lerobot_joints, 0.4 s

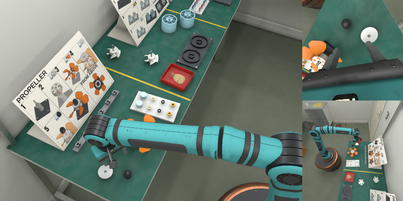R joints -15 11 93 -5 82 44, 726 160 900, -8 -11 -99, 47 87 -13, 73. Camera 395 512 1920, 27 -52 -81, -87 -49 2
{"j1.pos": -15.1, "j2.pos": 11.3, "j3.pos": 92.8, "j4.pos": -5.0, "j5.pos": 81.7, "j6.pos": 44.2, "grip.pos": 66}

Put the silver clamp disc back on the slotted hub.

{"j1.pos": -16.4, "j2.pos": 12.9, "j3.pos": 95.1, "j4.pos": -0.7, "j5.pos": 72.0, "j6.pos": 37.1, "grip.pos": 63}
